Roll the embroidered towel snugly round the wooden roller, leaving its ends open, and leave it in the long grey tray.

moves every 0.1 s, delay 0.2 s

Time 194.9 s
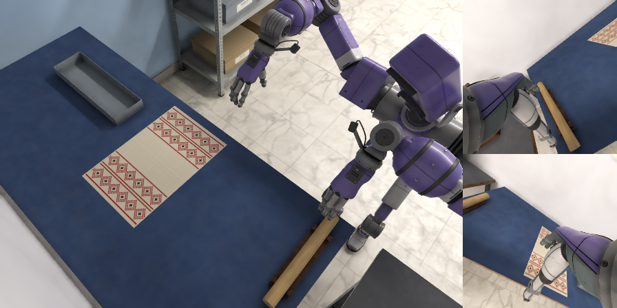C556 R516705447500600500429500430096t515488623i521606624m504606625r487607622e578678520 L571714359500600500571500570096t515512623i521394624m504394625r487393622e646678328

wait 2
B500498500
B501495500
B502493500
B502492500
B502489501
B503487501
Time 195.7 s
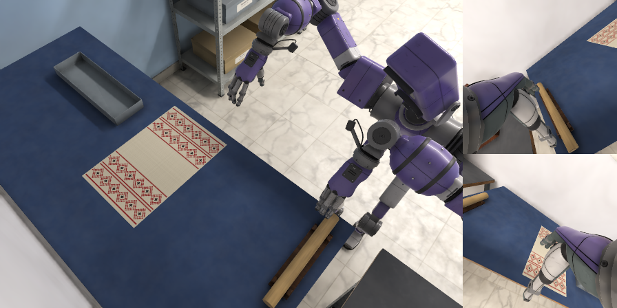C556 R514705449500600500429500429096t515488623i521606624m504606625r487607622e575678522 L569714361500600500571500570096t515512623i521394624m504394625r487393622e643678330

B504485501
B504483500
B504482500
B505480501
B505478501
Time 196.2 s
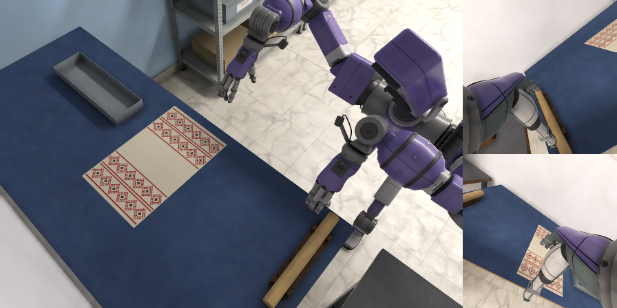C556 R507705452500600500429500429096t515488623i521606624m504606625r487607622e570678525 L562714365500600500571500571096t515512623i521394624m504394625r487393622e638678333

B505476501
B506474501
B507473501
B507471501
B507470501
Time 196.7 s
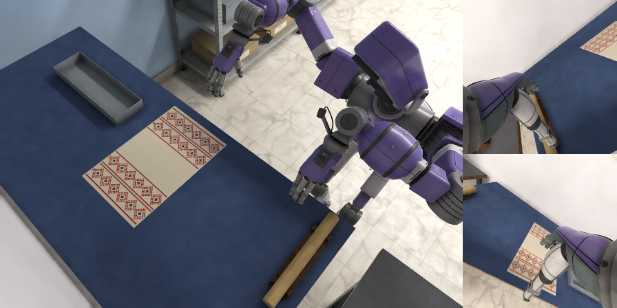C556 R495705460500600500430500429096t515488623i521606624m504606625r487607622e556678533 L550714372500600500570500571096t515512623i521394624m504394625r487393622e625678342

B507468501
B507467501
B508465501
B508465501
B509464501
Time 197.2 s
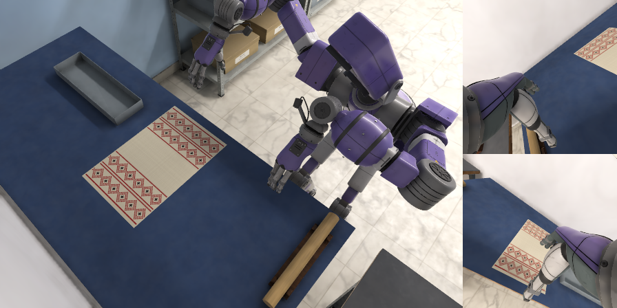C556 R481705468500600500430500429096t515488623i521606624m504606625r487607622e543678540 L537714381500600500570500571096t515512623i521394624m504394625r487393622e613678349

B509463501
B509462502
B509462502
B509461501
B509460501
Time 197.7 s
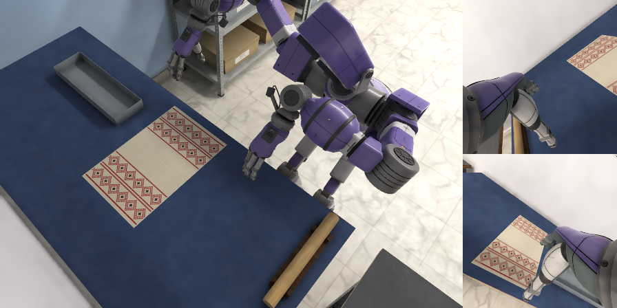C556 R461705479500600500430500428096t515488623i521606624m504606625r487607622e521678553 L517714392500600500570500572096t515512623i521394624m504394625r487393622e592678362

B509460501
B509461502
B509460502
B509460501
B509460501
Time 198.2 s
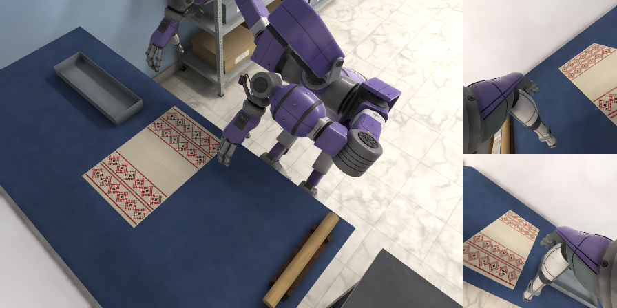C556 R442705490500600500431500428096t515488623i521606624m504606625r487607622e502678564 L498714403500600500569500572096t515512623i521394624m504394625r487393622e574678374

B509460501
B509461501
B509462501
B509463502
B509463502
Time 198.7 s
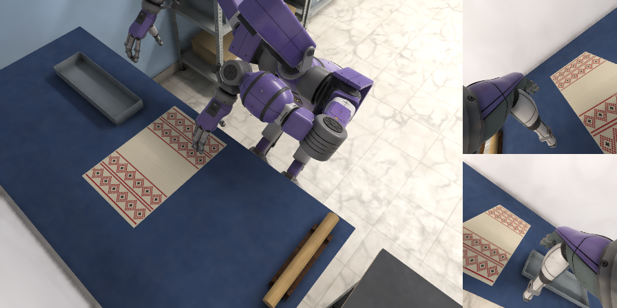C556 R422705501500600500431500428096t515488623i521606624m504606625r487607622e482678575 L479714414500600500569500572096t515512623i521394624m504394625r487393622e555678385

B509463501
B508464501
B508466501
B508467501
B507467501
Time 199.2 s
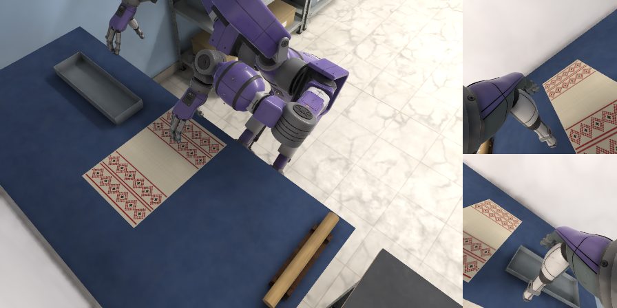C556 R404705510500600500431500427096t515488623i521606624m504606625r487607622e464678585 L462714424500600500569500573096t515512623i521394624m504394625r487393622e538678395

B507469501
B507471501
B506473501
B506474501
B506475501
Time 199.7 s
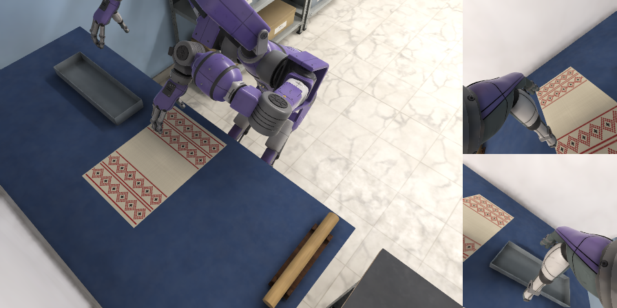C556 R389705518500600500432500427096t515488623i521606624m504606625r487607622e449678594 L447714433500600500568500573096t515512623i521394624m504394625r487393622e523678404

B506476501
B505479501
B504481501
B504482501
B504484500
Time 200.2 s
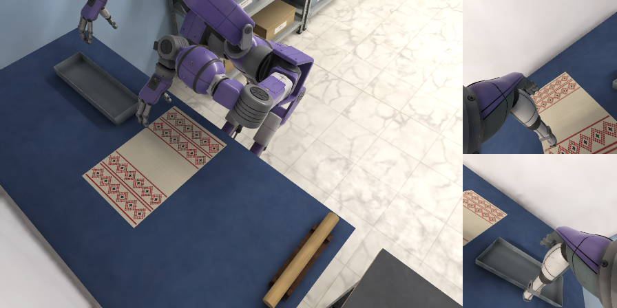C556 R378705524500600500432500427096t515488623i521606624m504606625r487607622e437678600 L437714439500600500568500573096t515512623i521394624m504394625r487393622e512678411

B503486500
B502489500
B502491501
B502493501
B502494500
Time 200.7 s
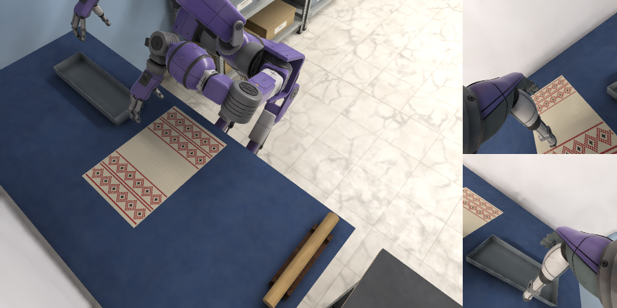C556 R372705528500600500432500427096t515488623i521606624m504606625r487607622e431678603 L430714442500600500568500573096t515512623i521394624m504394625r487393622e506678414

hold
hold
hold
L505501496500498500500t500497501i500503501m500503500r500503500
L510503491500496500500t500492501i500508501m500509500r500509500
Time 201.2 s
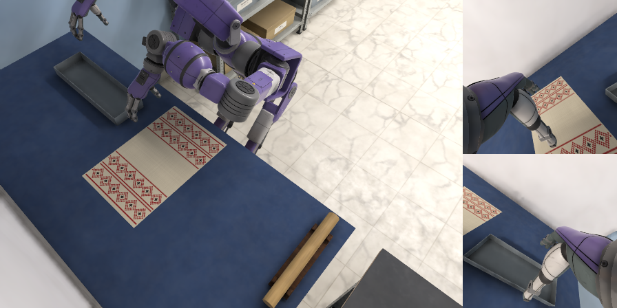C556 R371705528500600500432500427096t515488623i521606624m504606625r487607622e429678604 L429714443500600500568500573096t515512623i521394624m504394625r487393622e505678415

L518505484500494500500t500488501i500511501m500512500r500512500
L526507477500491500500t500488500i500512500m500512500r500512500
L534509471500488500500t500489500i500511500m500512500r500512500
L538510467500486500500t500497500i500501500m500501500r500506500e537506487
L539510466500485499500t500487500i500506500m500504500r500506500
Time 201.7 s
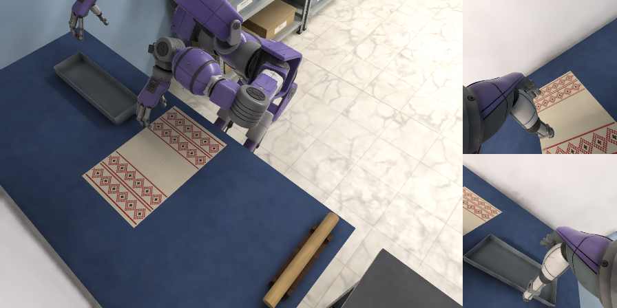C556 R371705528500600500432500427096t515488623i521606624m504606625r487607622e429678604 L441717433499600500557500582071t515497624i521410626m504410625r488410622e516682409

L539510465500485499500t500496500i500504500m500504500r500503500
L540510465500486500500i500504500
L540510465500486500500t500494500i500503500e540511495
L539510466500485499500t500501500i500501500m500501500
L539510466499485499500
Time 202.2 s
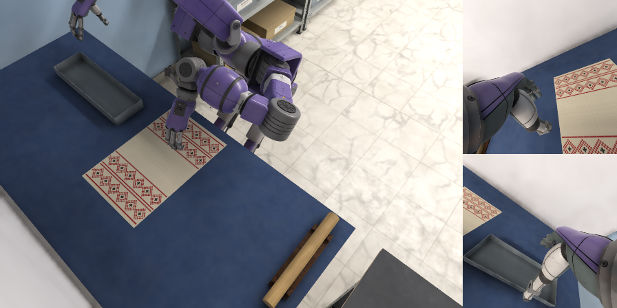C556 R371705528500600500432500427096t515488623i521606624m504606625r487607622e429678604 L460722416499600501535500594060t515490624i521415626m504415625r488415622e533686404

L538510467499486499500
L539510466500486500500
L540510465500485500500e537512506
L539510466500486499500
L539510467499486499500
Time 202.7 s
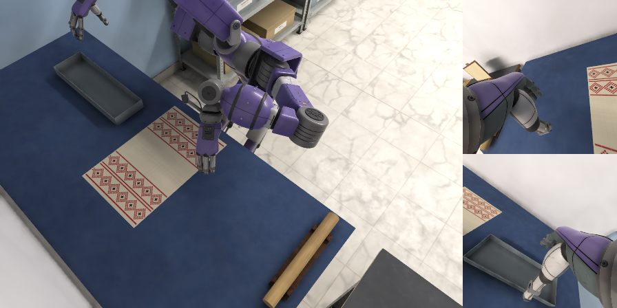C556 R371705528500600500432500427096t515488623i521606624m504606625r487607622e429678604 L484729395499600501505499600059t515490624i521416626m504415625r488415622e558695405

L538511467499486500500
L539510465500485500500
L539510466500485499500
L539510467499486500500
L538510467499486500500
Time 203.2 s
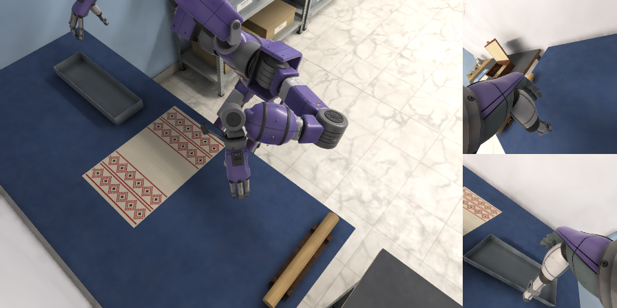C556 R371705528500600500432500427096t515488623i521606624m504606625r487607622e429678604 L504734378500600501480499598060t515491624i521416626m504415625r488415622e571702409

L539510466500485500500
L540511466500485499500
L538510467499486499500
L537510467499486500500
L539510466499486500500
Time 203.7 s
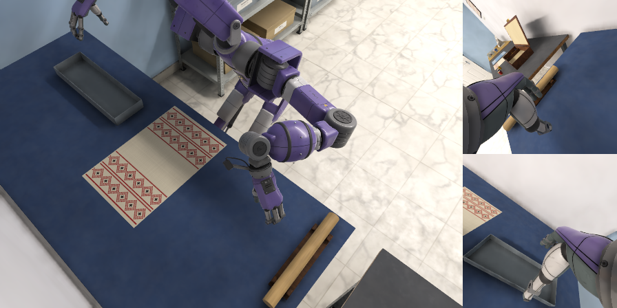C556 R371705528500600500432500427096t515488623i521606624m504606625r487607622e429678604 L527740357500600501451499587060t515491624i521416626m504415625r488415622e580708414

Re500500500 L538510466499486500500e501499501
L536511468500487500500
L535512469499487500500
L529516474499489499500
L521519480499492499500
